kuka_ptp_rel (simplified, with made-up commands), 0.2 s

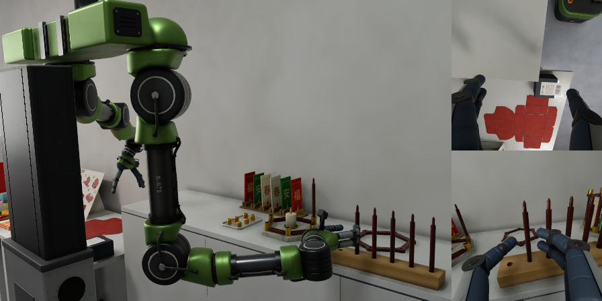R joints 48 -7 102 90 -83 4, 535 -419 116, 100 -9 1, -9 -100 0, 32, tips 0 -25 145, 12 24 147, -12 24 147. L joints 42 73 4 154 107 138, 529 683 85, 0 0 -100, -100 0 0, 126, tips 0 75 145, 12 -74 147, -12 -74 147. Torso joints 761. Base. Camera -490 -996 509, 70 70 -14, 71 -71 -3

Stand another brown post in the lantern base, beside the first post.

R: PTP_REL {A1 -1.98, A2 1.97, A3 -1.98, A4 -0.13, A5 1.99, A6 0.25}
R: GRIP(31.9)
L: PTP_REL {A1 -0.02, A2 -0.12, A3 0.25, A4 -0.02, A5 0.13, A6 -0.04}
